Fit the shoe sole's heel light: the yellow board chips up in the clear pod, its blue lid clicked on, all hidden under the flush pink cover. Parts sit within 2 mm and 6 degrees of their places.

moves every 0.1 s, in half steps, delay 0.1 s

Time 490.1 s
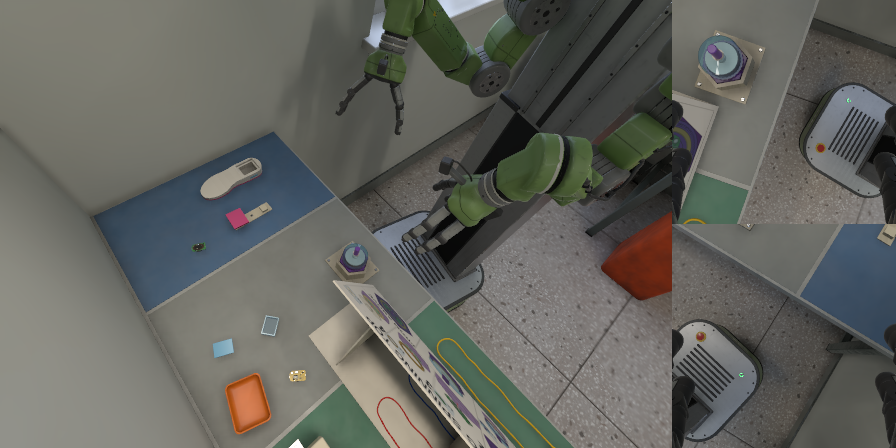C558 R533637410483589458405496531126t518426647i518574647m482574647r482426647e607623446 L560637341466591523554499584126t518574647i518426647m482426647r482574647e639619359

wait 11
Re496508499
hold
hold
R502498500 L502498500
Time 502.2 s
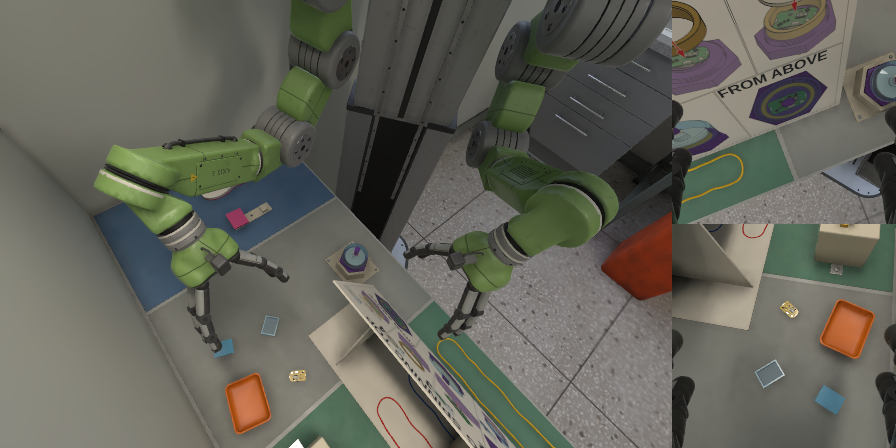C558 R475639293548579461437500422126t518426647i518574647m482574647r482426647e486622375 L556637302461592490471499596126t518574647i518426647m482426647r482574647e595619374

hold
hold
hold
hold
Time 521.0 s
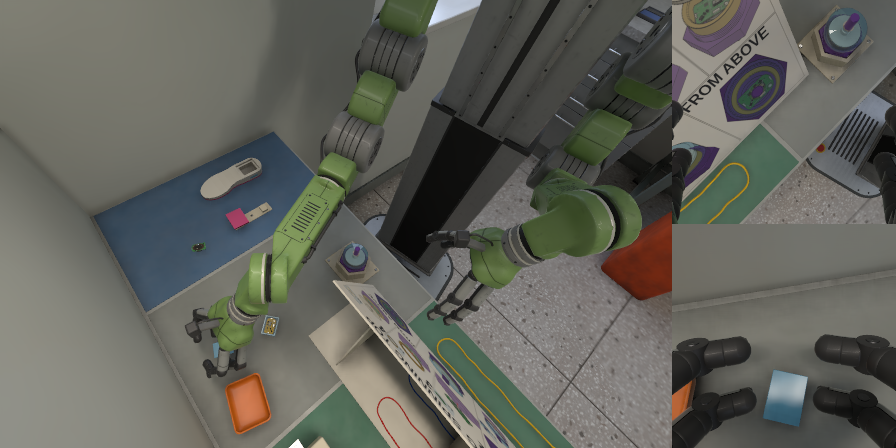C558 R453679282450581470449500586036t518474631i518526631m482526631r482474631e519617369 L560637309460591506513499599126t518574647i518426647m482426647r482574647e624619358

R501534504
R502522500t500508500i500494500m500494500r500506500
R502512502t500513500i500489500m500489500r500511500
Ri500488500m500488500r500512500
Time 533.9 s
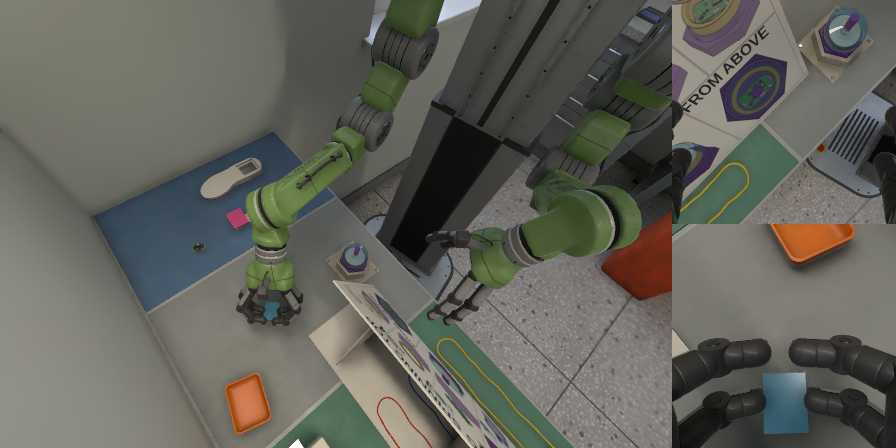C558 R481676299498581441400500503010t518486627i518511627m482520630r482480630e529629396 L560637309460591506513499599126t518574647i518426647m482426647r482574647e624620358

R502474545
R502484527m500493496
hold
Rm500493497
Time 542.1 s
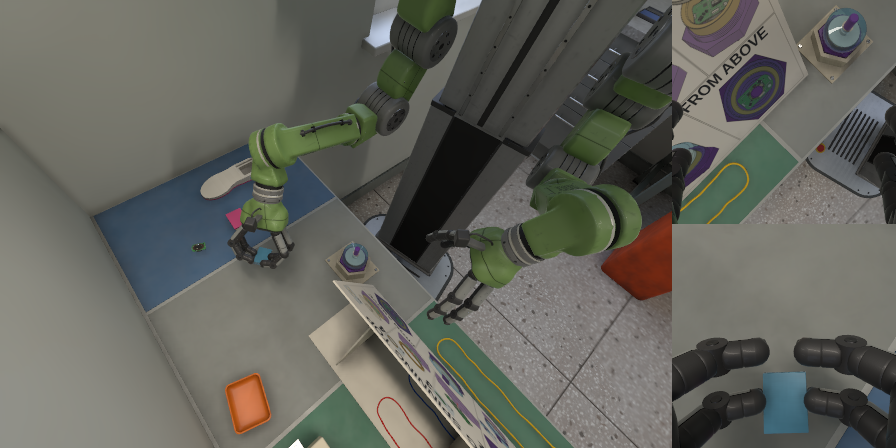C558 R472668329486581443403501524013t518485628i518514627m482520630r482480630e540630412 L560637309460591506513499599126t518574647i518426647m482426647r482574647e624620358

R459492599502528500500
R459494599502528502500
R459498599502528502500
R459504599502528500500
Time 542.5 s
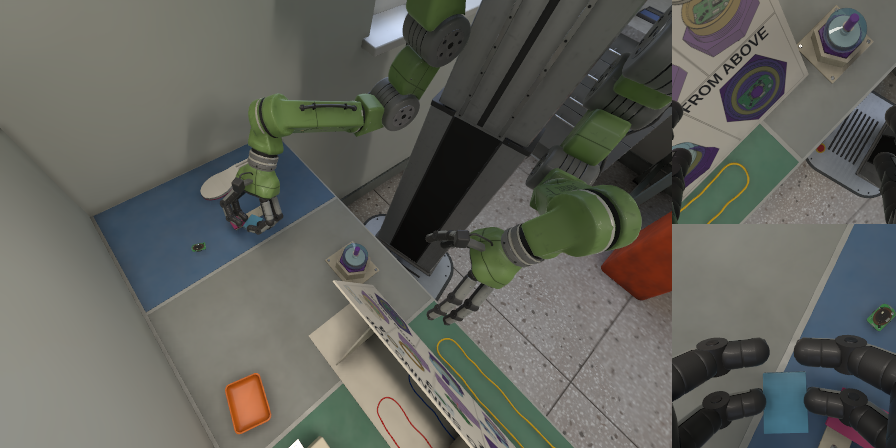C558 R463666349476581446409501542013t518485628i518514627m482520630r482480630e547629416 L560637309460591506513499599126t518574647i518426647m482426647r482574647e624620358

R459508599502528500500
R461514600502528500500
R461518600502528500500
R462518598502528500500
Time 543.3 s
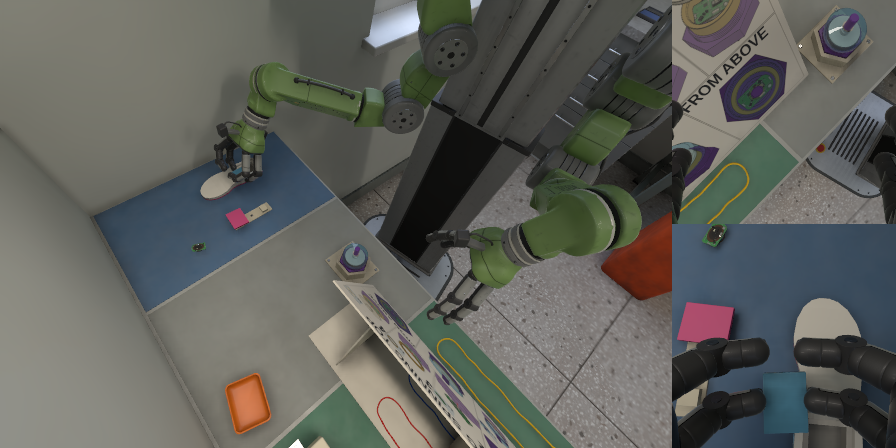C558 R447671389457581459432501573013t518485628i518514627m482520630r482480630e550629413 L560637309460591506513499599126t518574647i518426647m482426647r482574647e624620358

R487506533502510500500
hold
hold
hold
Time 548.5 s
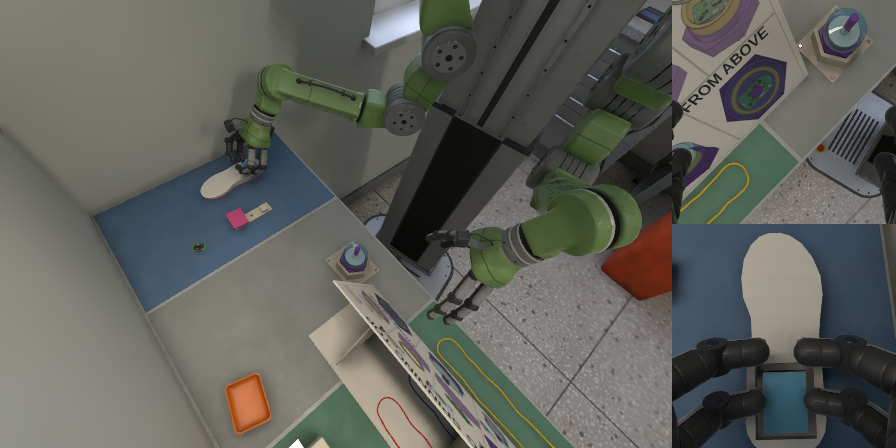C558 R450679401458584467438500579013t518485628i518514627m482520630r482480630e552630412 L560637309460591506513499599126t518574647i518426647m482426647r482574647e624620358

R500506500
hold
hold
hold
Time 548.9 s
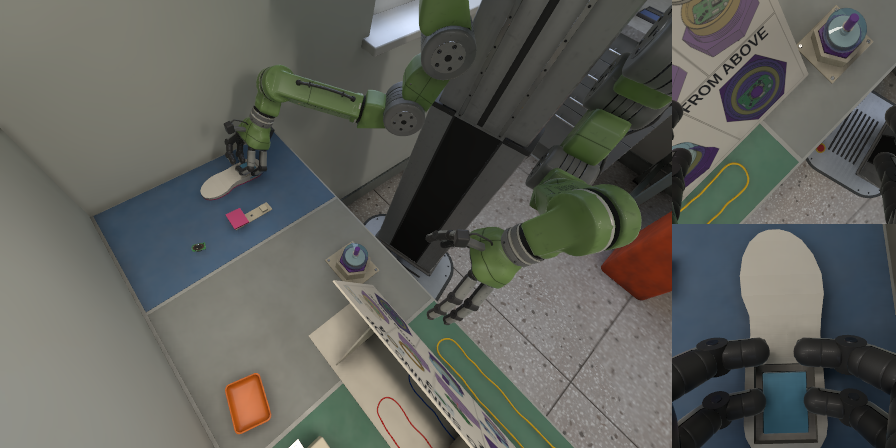C558 R449680401458584467438500579013t518485628i518514627m482520630r482480630e552630412 L560637309460591506513499599126t518574647i518426647m482426647r482574647e624620358

hold
Rt500498500i500502501m500495498r500504498
Rt500495501i500506502m500500499r500500499
Rt500492502i500510503m500504500r500496500
Rt500493502i500509503m500505501r500495501
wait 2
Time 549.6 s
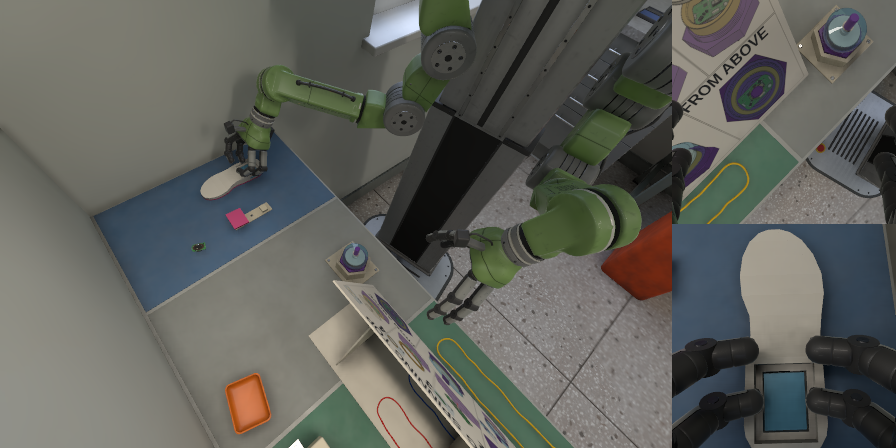C558 R449680401458584467438500579029t518477630i518522630m482523630r482478630e552630412 L560637309460591506513499599126t518574647i518426647m482426647r482574647e624620358

hold
hold
R502494500
R502486500
R502478500
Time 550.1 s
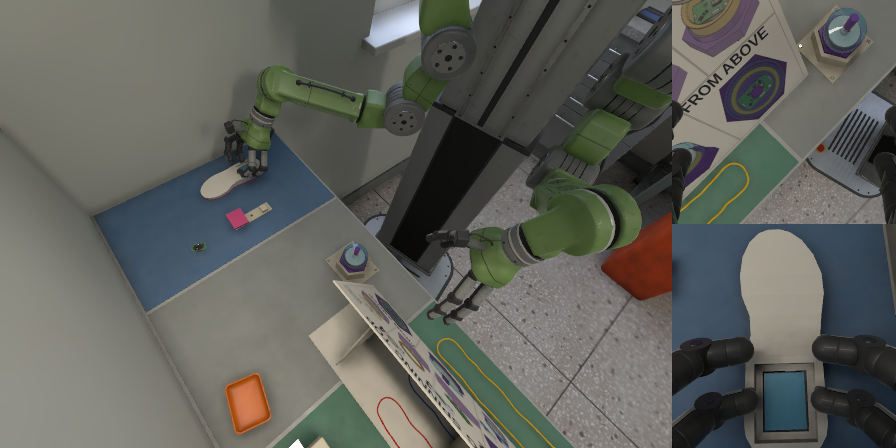C558 R450680401458584467438500579033t518475631i518524631m482525631r482475631e552630412 L560637309460591506513499599126t518574647i518426647m482426647r482574647e624620358

R500472500
R500468500
R502466502
R502476502
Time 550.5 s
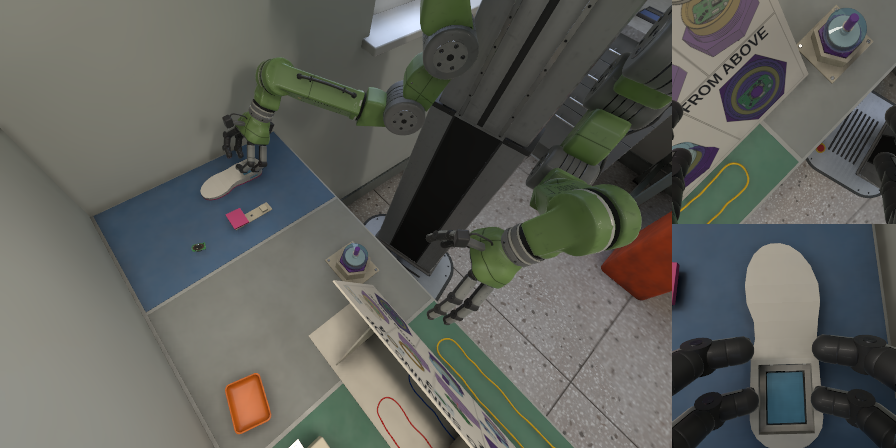C558 R450675401458584467438500579033t518475631i518524631m482525631r482475631e552629412 L560637309460591506513499599126t518574647i518426647m482426647r482574647e624620358

R502490500
R500498500
hold
hold
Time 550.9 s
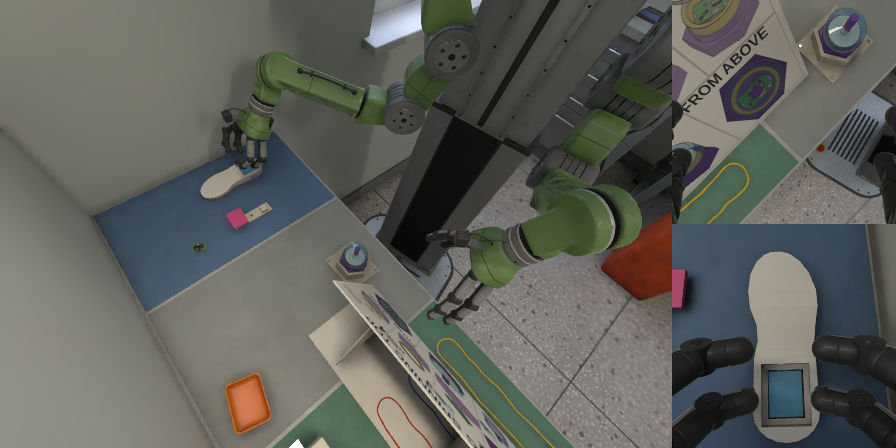C558 R450672401458584467438500579033t518475631i518524631m482525631r482475631e552628412 L560637309460591506513499599126t518574647i518426647m482426647r482574647e624620358

hold
R503496490500490500500t500496500i500504500m500504500r500496500
R503496480498478500500t500493500i500507500m500507500r500493500
R504494472498468502500
R504496470498464502500
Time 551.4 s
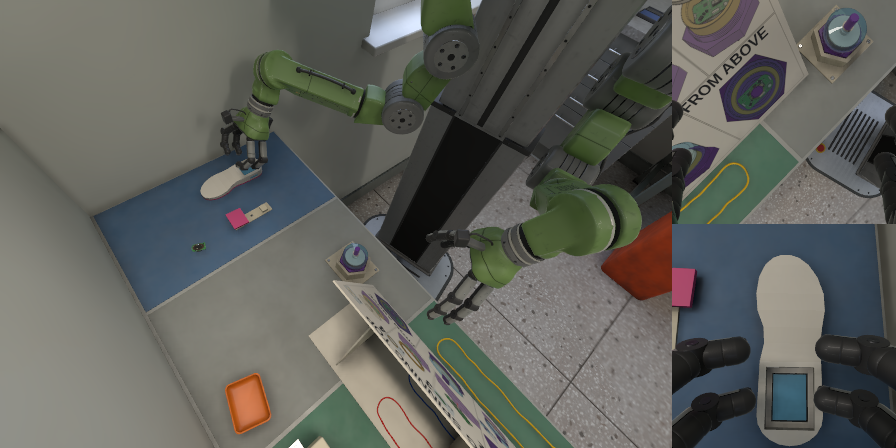C558 R450672399460584464433500574040t518472631i518527631m482528631r482472631e550629412 L560637309460591506513499599126t518574647i518426647m482426647r482574647e624620358

R505494468498462502500
R505494468498462500500
R505494466496464499500
R505494466496464501500
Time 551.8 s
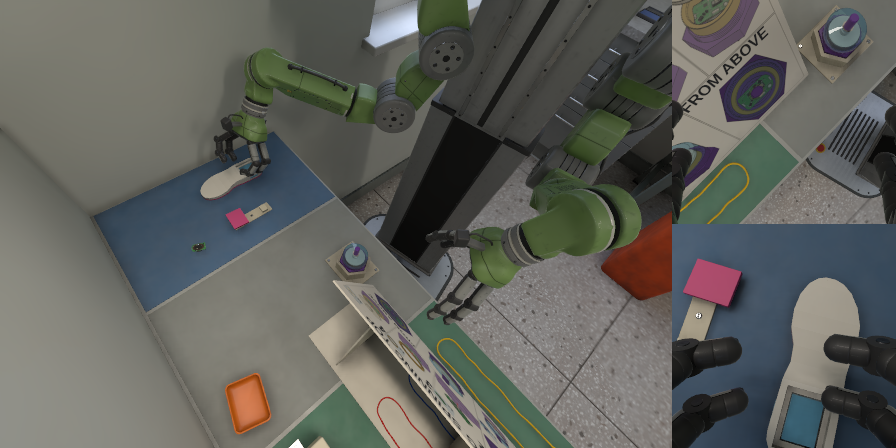C558 R451671392470584454416500554047t518468631i518531631m482532631r482469631e545629413 L560637309460591506513499599126t518574647i518426647m482426647r482574647e624620358

R505496468498462502500
R505498468498462500500
R503500466496462499500
R505500466496462499500
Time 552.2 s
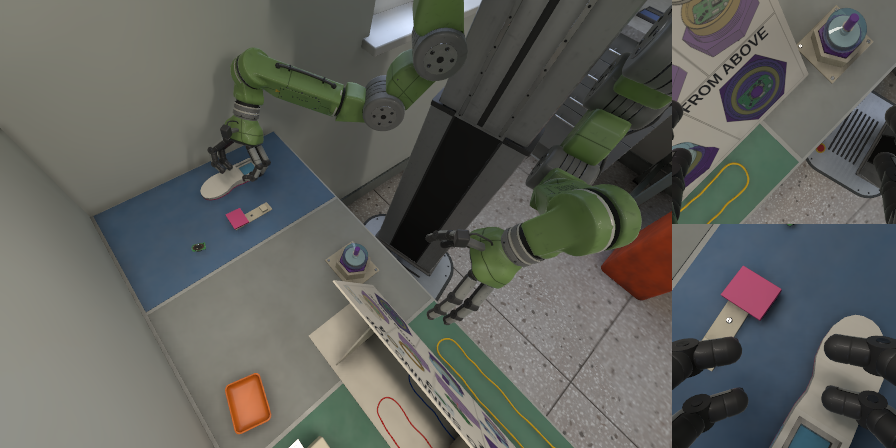C558 R452670385483583446405500530047t518468631i518531631m482532631r482468631e538628413 L560637309460591506513499599126t518574647i518426647m482426647r482574647e624620358

R505502466498464500500
R505502466498464500500
R505504466496462499500
R505504466496462499500
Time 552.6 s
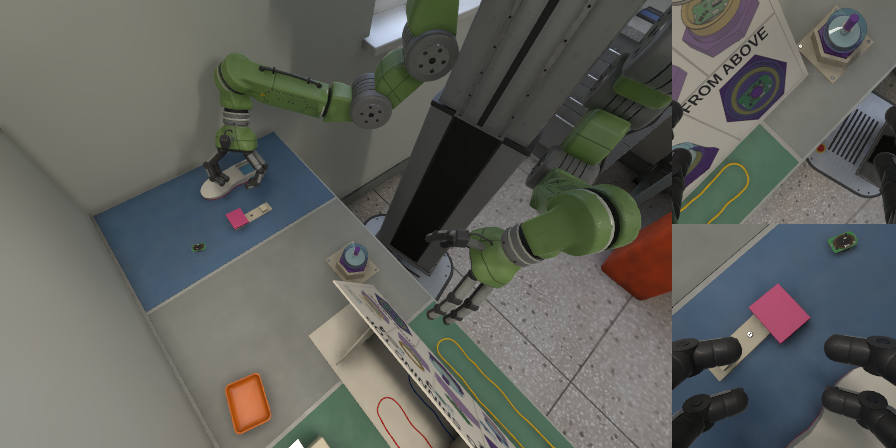C558 R453671378498582442400501504047t518468631i518531631m482532631r482468631e531627413 L560637309460591506513499599126t518574647i518426647m482426647r482574647e624620358

R505506466498464500500
R503508466498464500500
R505510466496464499500
R505508466496462499500
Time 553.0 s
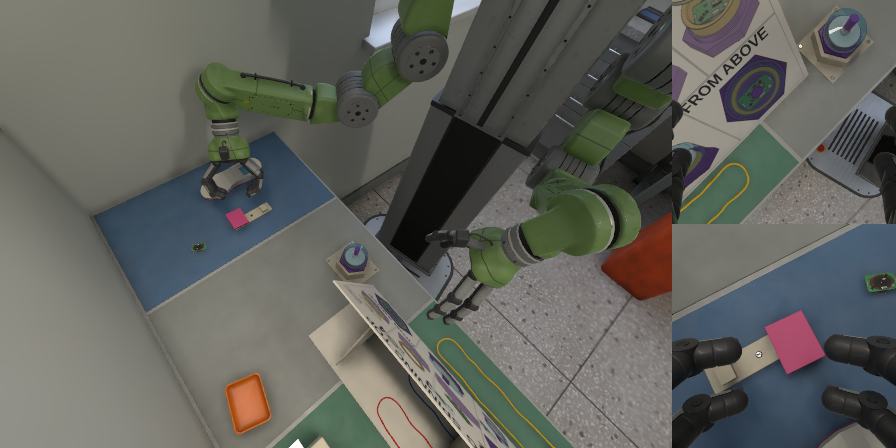C558 R454672370514580442403501477047t518468631i518531631m482532631r482468631e522626412 L560637309460591506513499599126t518574647i518426647m482426647r482574647e624620358

R505508466498462500500
R505508466498464500500
R504508470498468500500
R504506474498472502500
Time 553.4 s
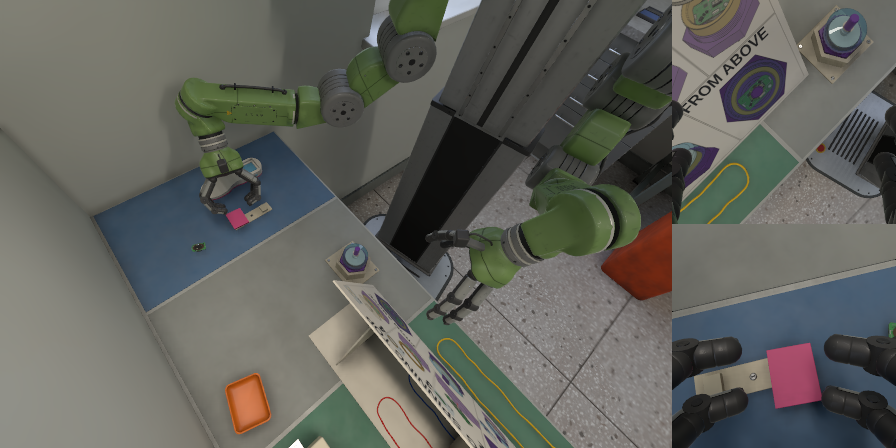C558 R455675363530579447412501452047t518468631i518531631m482532631r482468631e512624409 L560637309460591506513499599126t518574647i518426647m482426647r482574647e624620358

R504502484498484502500
hold
R504498503500500500500
hold
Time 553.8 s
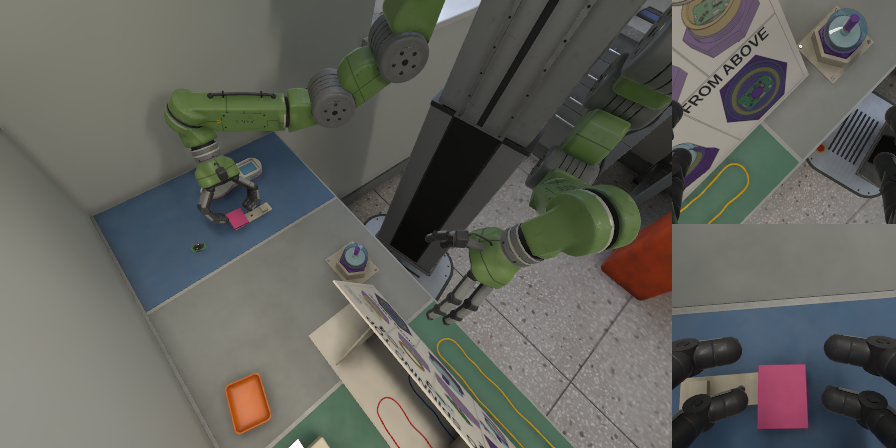C558 R455675360536579450419500441047t518468631i518531631m482532631r482468631e508622406 L560637309460591506513499599126t518574647i518426647m482426647r482574647e624620358

R502502500
R502516500
R504528501
R504532501
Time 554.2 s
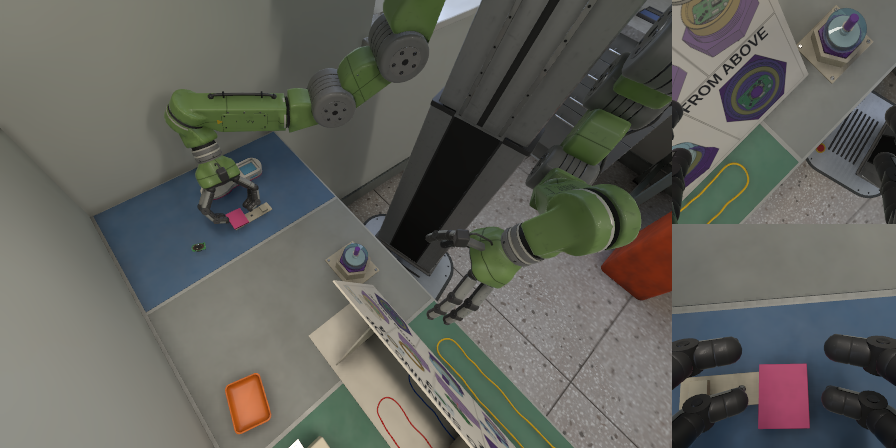C558 R455677360536579450419500441047t518468631i518531631m482532631r482468631e508622406 L560637309460591506513499599126t518574647i518426647m482426647r482574647e624620358

R502526502t500502500i500497500m500498500r500503500
R502516502t500507500i500491500m500492500r500508500
R502508500t500510500i500488500m500488500r500512500
Rt500509500i500492500m500491500r500508500
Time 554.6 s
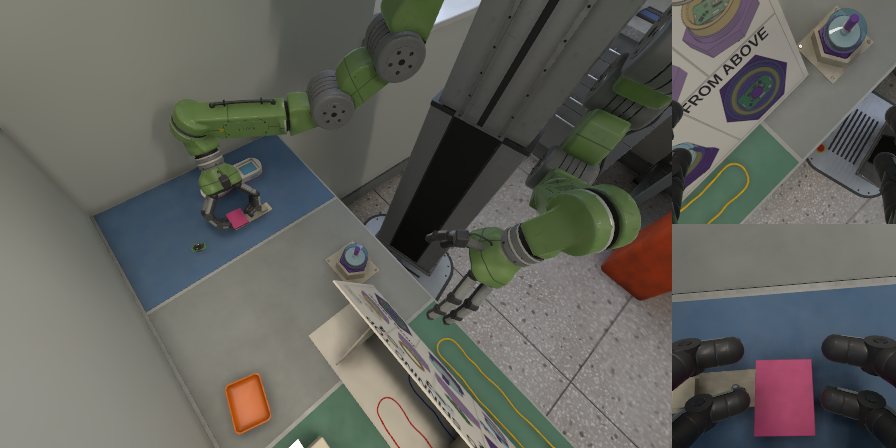C558 R455683360537579450419500441041t518471631i518528631m482529631r482471631e508623406 L560637309460591506513499599126t518574647i518426647m482426647r482574647e624620358

Rt500501499i500499498m500498498r500502498
R504500501t500499499i500499498m500497497r500504497
Ri500500498
Ri500499499m500496498
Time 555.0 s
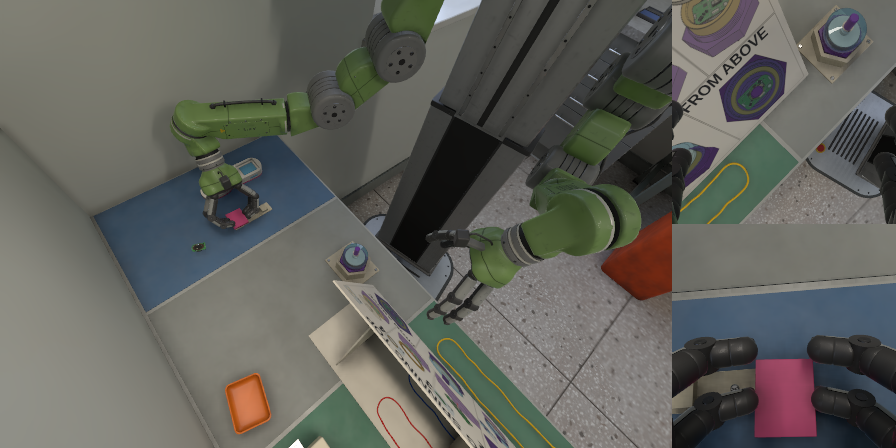C558 R456683360536579450419500441028t518477630i518521629m482525630r482475630e508624406 L560637309460591506513499599126t518574647i518426647m482426647r482574647e624620358

Rt500501499i500498499m500495498r500505498
Rt500502499m500494498r500506498
Ri500497499m500493497r500507497
hold
R502496500
R502490500
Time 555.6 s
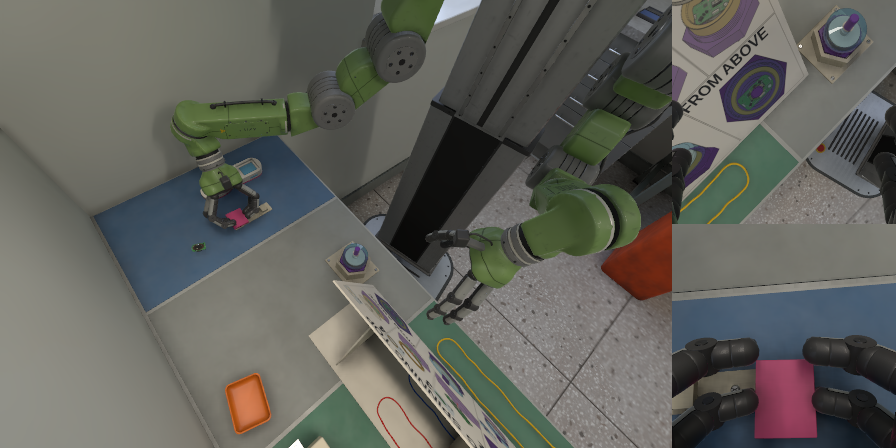C558 R456683360536579450419500441023t518479629i518518628m482525630r482475630e508624406 L560637309460591506513499599126t518574647i518426647m482426647r482574647e624620358

R502482500
R502470500
R500460500
R500454500500500500500
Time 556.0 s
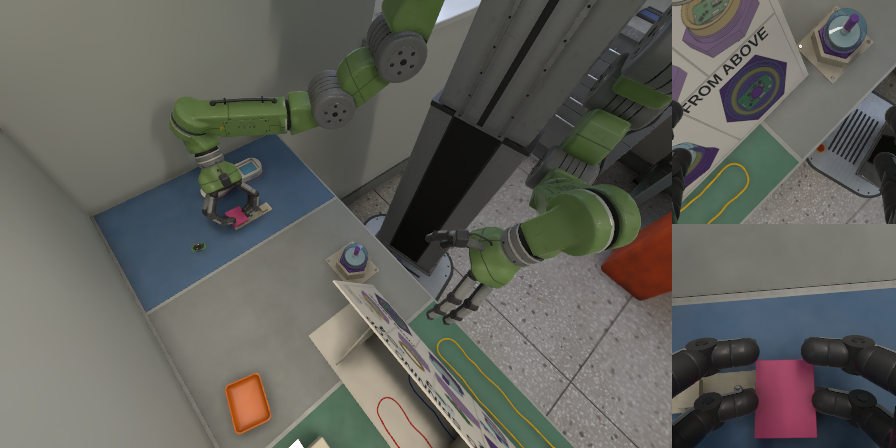C558 R456680360536579450419500441023t518479629i518518628m482525630r482475630e508623406 L560637309460591506513499599126t518574647i518426647m482426647r482574647e624620358

R500458500
R500474500
R502490500
hold
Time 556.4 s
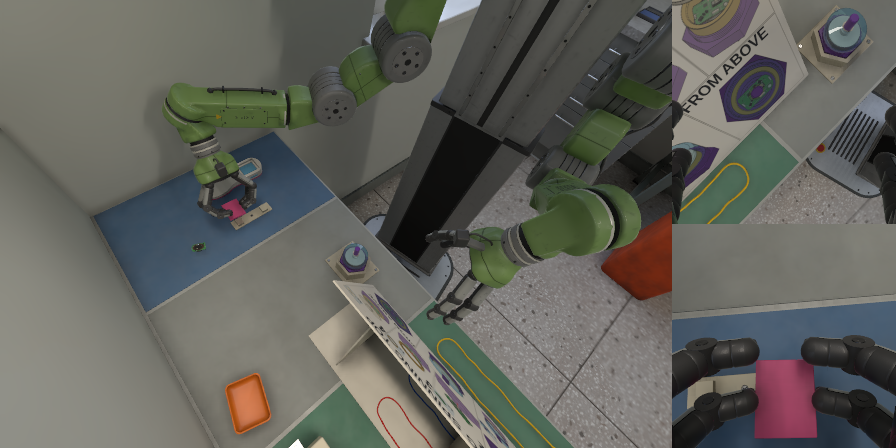C558 R455672360536579450419500442023t518479629i518518628m482525630r482475630e508621406 L560637309460591506513499599126t518574647i518426647m482426647r482574647e624620358

hold
hold
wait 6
R501496508500512500500
R500496516500524500500
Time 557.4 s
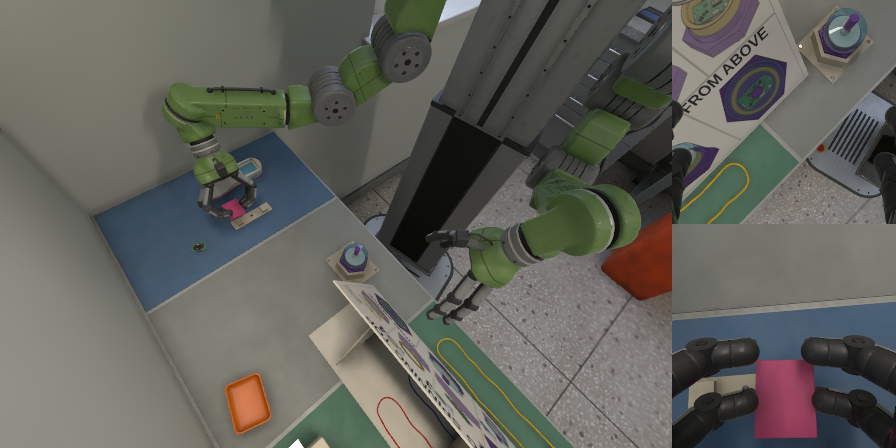C558 R455672360536579450419500442023t518479629i518518628m482525630r482475630e508621406 L560637309460591506513499599126t518574647i518426647m482426647r482574647e624620358

R499496522500532500500
R497494524500534500500
R499494524500536500500
R497496522500538500500
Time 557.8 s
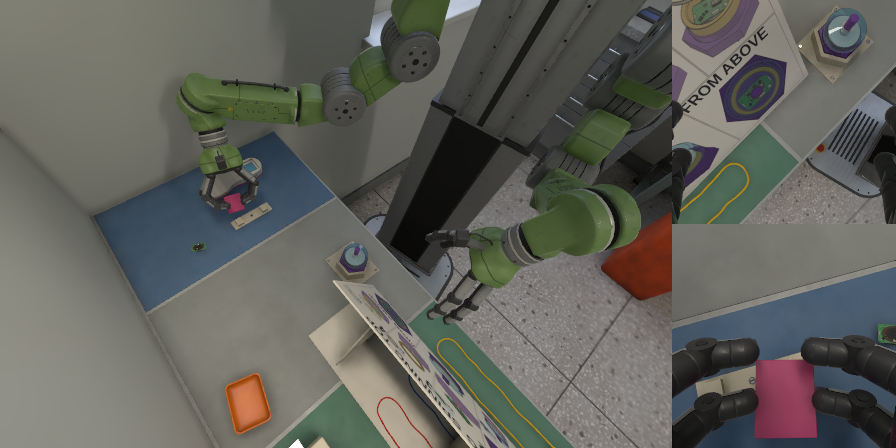C558 R454671364524579443408500462023t518479629i518518628m482525630r482475630e515623409 L560637309460591506513499599126t518574647i518426647m482426647r482574647e624620358

R499496522500538500500
R499496524500536500500
R499496524500536502500
R497496524500536502500
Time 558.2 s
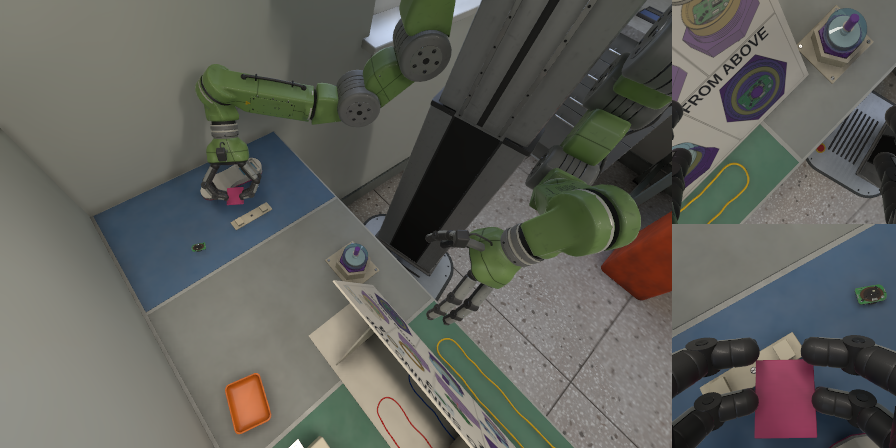C558 R453671369508579439401501488023t518479629i518518628m482525630r482475630e524625412 L560637309460591506513499599126t518574647i518426647m482426647r482574647e624620358

R497496524500538500500
R497496524500538500500
R496498526500536500500
R496500528500536500500
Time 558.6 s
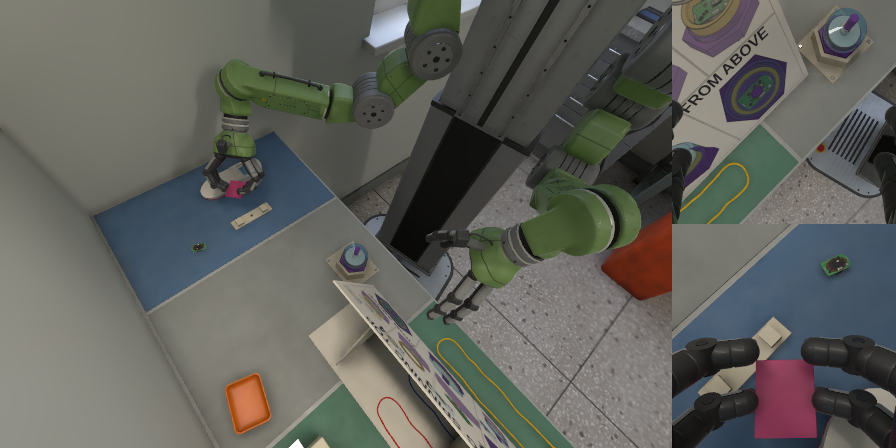C558 R451670374491579439401500514023t518479629i518518628m482525630r482475630e532627413 L560637309460591506513499599126t518574647i518426647m482426647r482574647e624620358

R494500527500536502500
R494500529500538502500e538508499
R493502531500538500500e536508499
R493504533500536500500e533504499
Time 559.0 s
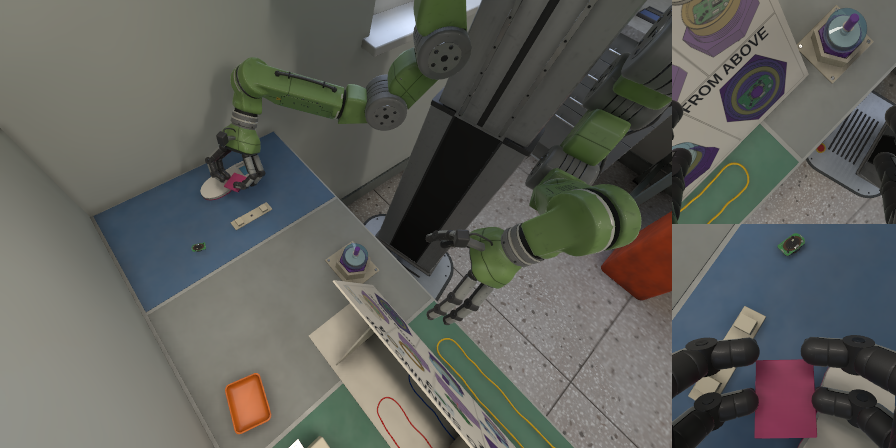C558 R449670380476579443408500540023t518479629i518518628m482525630r482475630e540628413 L560637309460591506513499599126t518574647i518426647m482426647r482574647e624620358

R489506537502536500500e529502498
R488510541502536500500
R486512544500538500500
R483512546500538502500
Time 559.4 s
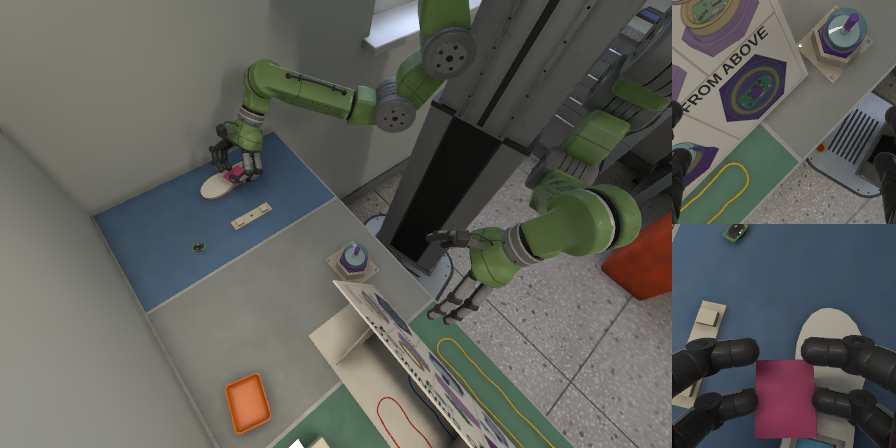C558 R447672388462579451421501562023t518479629i518518628m482525630r482475630e546629413 L560637309460591506513499599126t518574647i518426647m482426647r482574647e624620358

R484512542502534502500
R489510535502526500500
R495506521500516500500
hold
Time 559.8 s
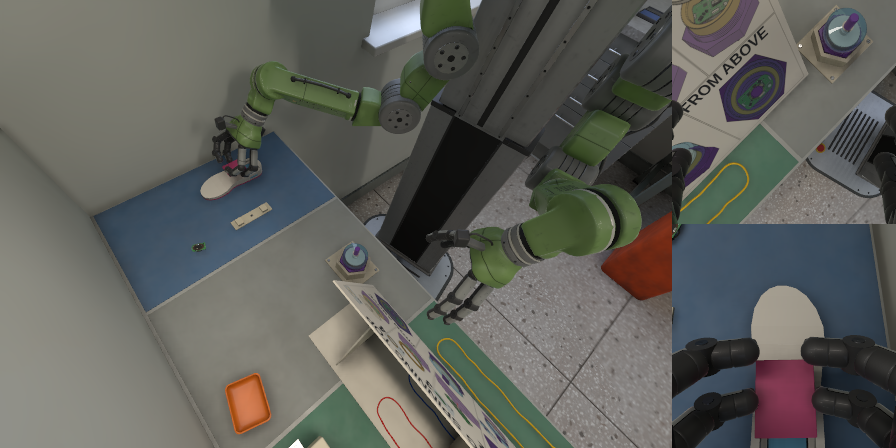C558 R443675396453579461437500577023t518479629i518518628m482525630r482475630e549629412 L560637309460591506513499599126t518574647i518426647m482426647r482574647e624620358

hold
R500498500
hold
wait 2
R518506513
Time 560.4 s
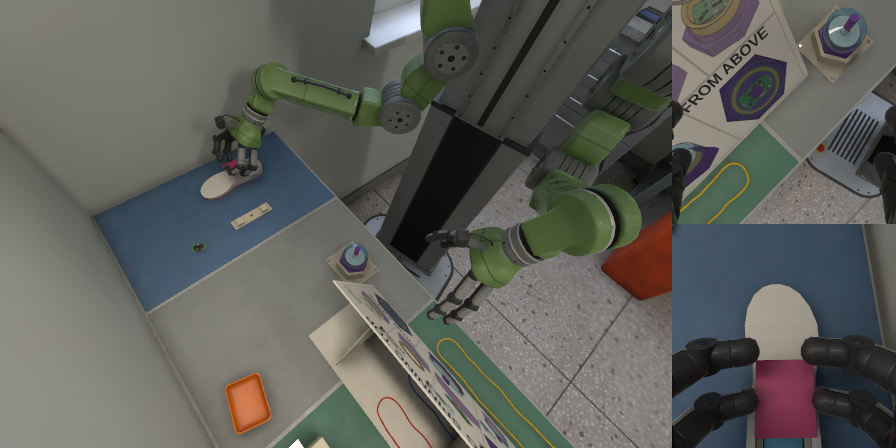C558 R443675396452579461438500578023t518479629i518518628m482525630r482475630e550629412 L560637309460591506513499599126t518574647i518426647m482426647r482574647e624620358

R535512523
R539520526
R531520521
R518514513
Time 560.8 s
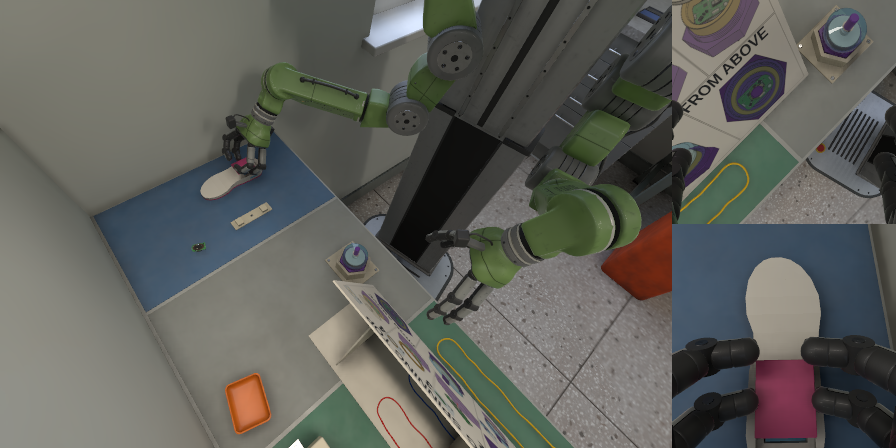C558 R449678400452579461438500578023t518479629i518518628m482525630r482475630e554628411 L560637309460591506513499599126t518574647i518426647m482426647r482574647e624620358

hold
R500500502
hold
hold
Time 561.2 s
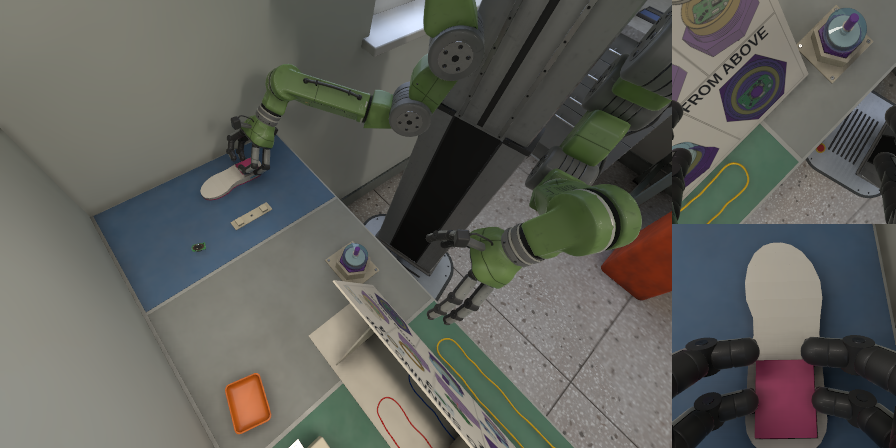C558 R450679401452579461438500578023t518479629i518518628m482525630r482475630e556628410 L560637309460591506513499599126t518574647i518426647m482426647r482574647e624620358

hold
hold
R502500500
R502504500
R502506500
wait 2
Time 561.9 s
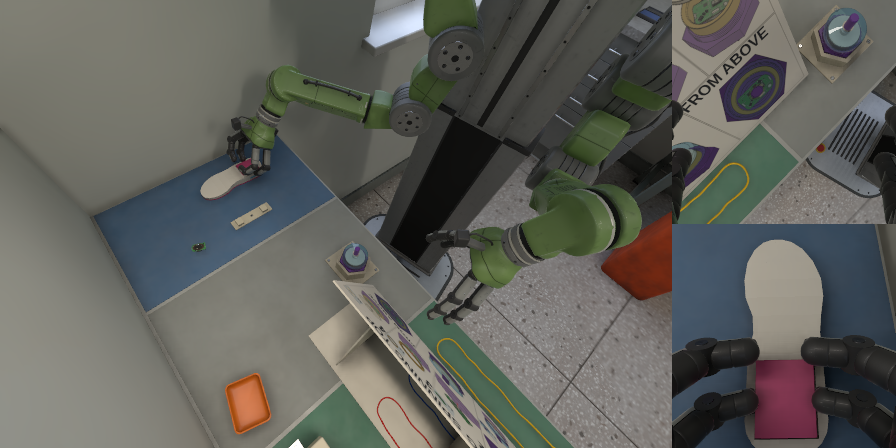C558 R450680401452579461437500578023t518479629i518518628m482525630r482475630e556628410 L560637309460591506513499599126t518574647i518426647m482426647r482574647e624620358

hold
Ri500501500m500494497r500506497
Rt500497501i500505502m500498499r500502499
Rt500493501i500510502m500503500r500497500
Rt500492502i500511503m500505501r500495501
Rr500494501
Ri500504501r500496501
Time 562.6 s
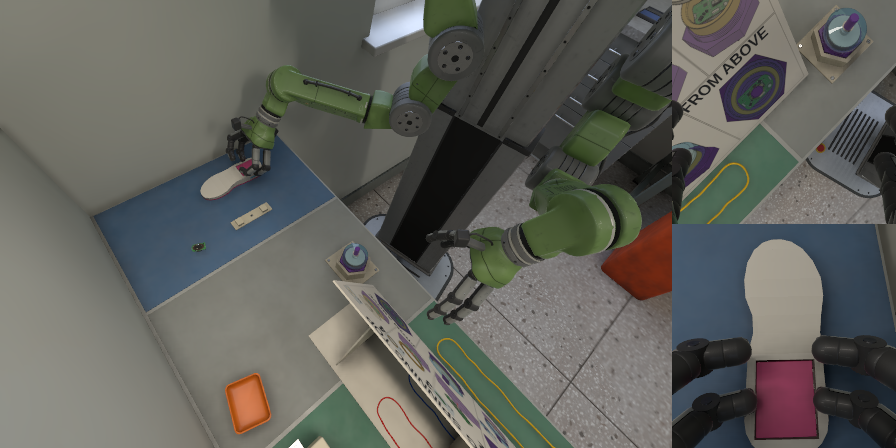C558 R450680401452579461438500578037t518473630i518526630m482527630r482473630e556628410 L560637309460591506513499599126t518574647i518426647m482426647r482574647e624620358

Rr500499500
hold
R502496502
R502488502
R500478500
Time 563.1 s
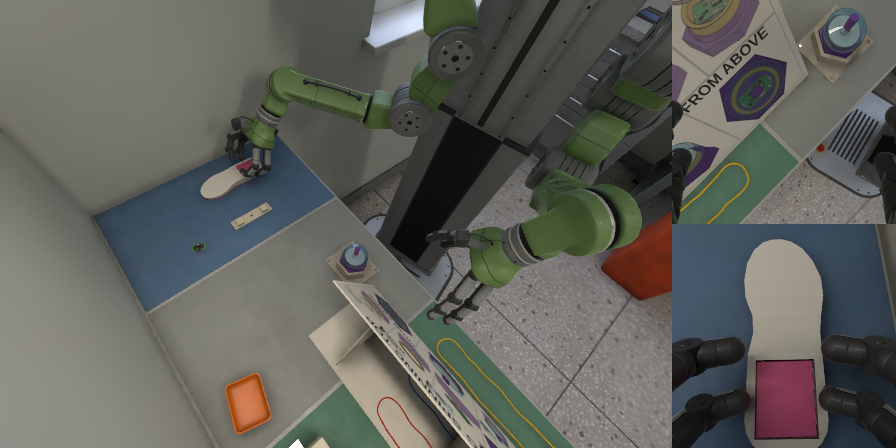C558 R450680402452579461438500578043t518470631i518530631m482530631r482470631e556628410 L560637309460591506513499599126t518574647i518426647m482426647r482574647e624620358

R500468500
R504458503t500498500i500502500m500502500r500498500
R509446505
R511438508t500497502i500504503m500504503r500496503
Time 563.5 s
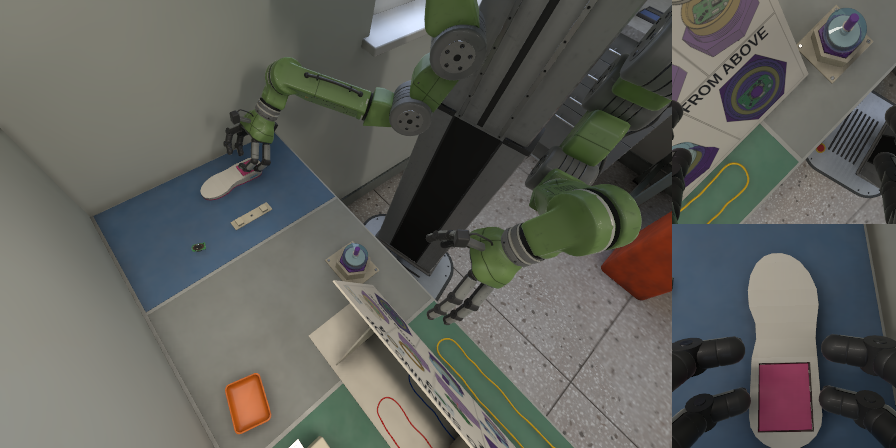C558 R451674402452579461438500578044t518470631i518530631m482530631r482470631e556627410 L560637309460591506513499599126t518574647i518426647m482426647r482574647e624620358

R514438512t500497503
R514444512t500496504i500504504m500504504r500496504
R512452512m500502503r500498503
R509466507t500499501
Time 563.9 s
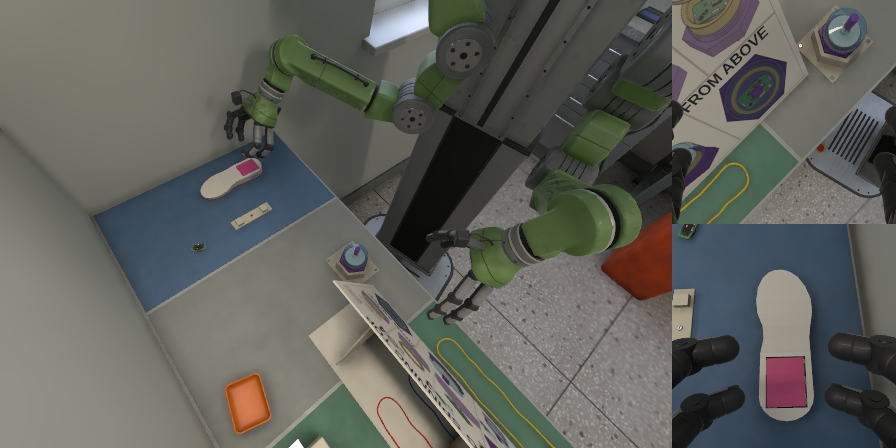C558 R453661404452579461438500578053t518466634i518534634m482535634r482465634e557625409 L560637309460591506513499599126t518574647i518426647m482426647r482574647e624620358

R503482505
hold
hold
Rt500499501
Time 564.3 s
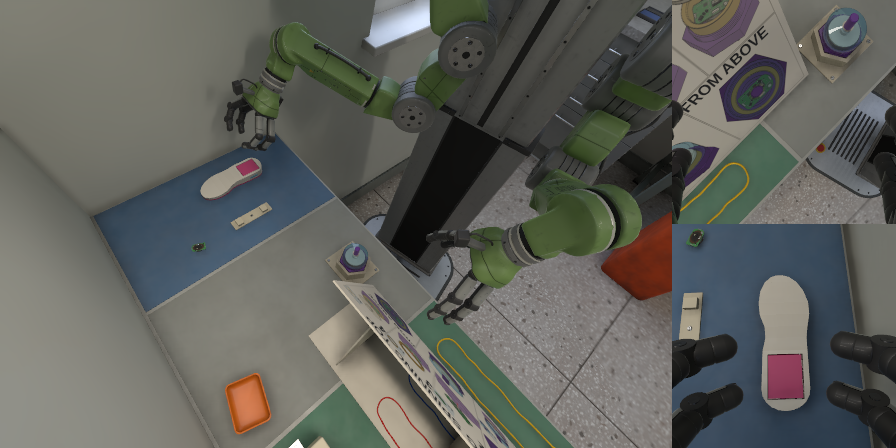C558 R454657405452579461438500578055t518465635i518536635m482536636r482464636e557624409 L560637309460591506513499599126t518574647i518426647m482426647r482574647e624620358

hold
R502500500
hold
hold
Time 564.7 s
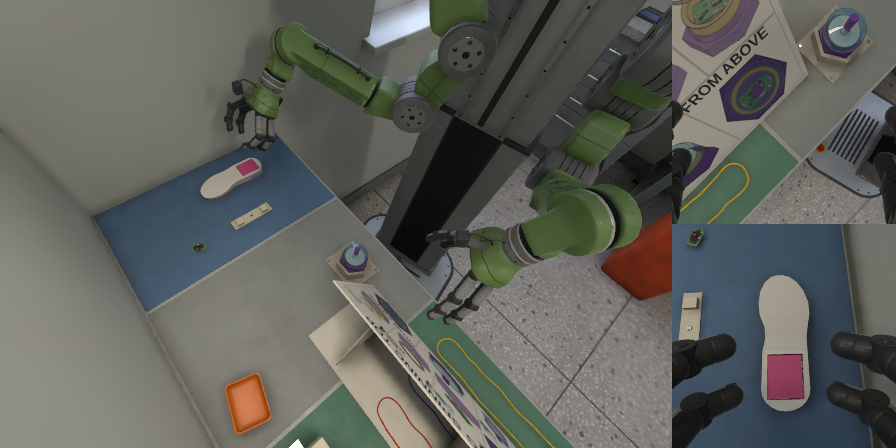C558 R454657405452579461438500578056t518464636i518536635m482536636r482464636e557624409 L560637309460591506513499599126t518574647i518426647m482426647r482574647e624620358

hold
hold
hold
hold
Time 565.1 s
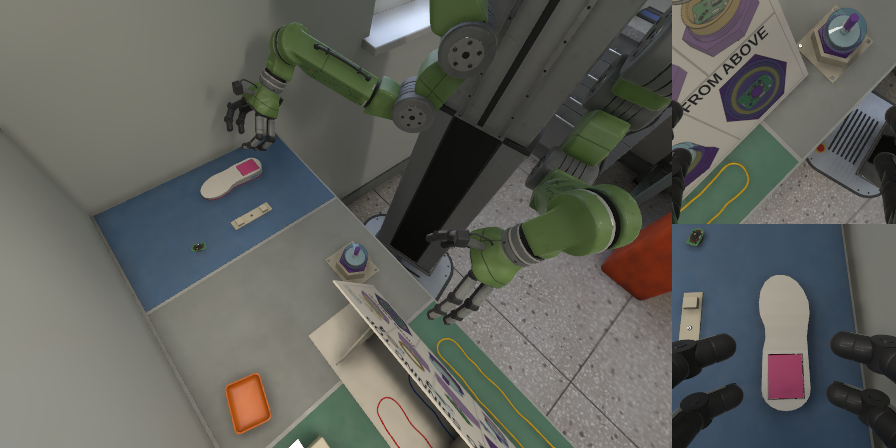C558 R454657405452579461438500578056t518464636i518536635m482536636r482464636e557624409 L560637309460591506513499599126t518574647i518426647m482426647r482574647e624620358

done
